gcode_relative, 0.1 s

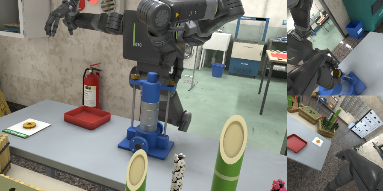R 292 -340 323, 0 0 -100, 100 0 0, 96, tips 15 -12 123, 21 106 124, 4 106 125, -13 107 122, -28 104 102. L 454 306 254, 0 0 -100, 100 -8 0, 29, tips 15 -25 124, 24 -69 125, 6 -69 125, -10 -40 66, -22 -39 60. Base. Camera 1181 615 455, -83 -46 -31, -50 86 7

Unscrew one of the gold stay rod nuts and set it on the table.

T2 G91 G1 X0.1 Y0.4 Z-0.3 A0.0 B0.0 C0.9 S20.7
T2 M100 (thumb) 0.0 -1.1 0.0
